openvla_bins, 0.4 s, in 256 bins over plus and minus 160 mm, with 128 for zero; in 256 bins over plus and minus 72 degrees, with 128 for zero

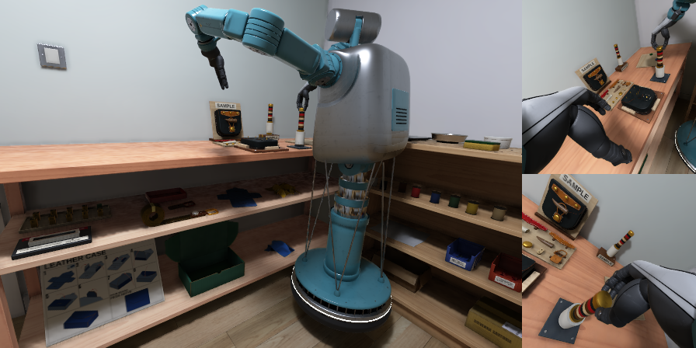R 230 -361 1306, -5 97 24, -35 -24 90, 26, tips 15 25 124, 24 67 125, 6 64 124. L -140 -347 919, 29 92 28, 13 25 -96, 81, tips 15 1 124, 21 -95 126, 5 -95 125. Base. Camera 996, 5 -97 -24

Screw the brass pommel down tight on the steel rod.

129 128 127 125 181 141 27 129 136 124 127 123 126 128 123 126 128 128 128 128 128 128 214 128 128 128 128 128 128 128 128 128 128 128 128
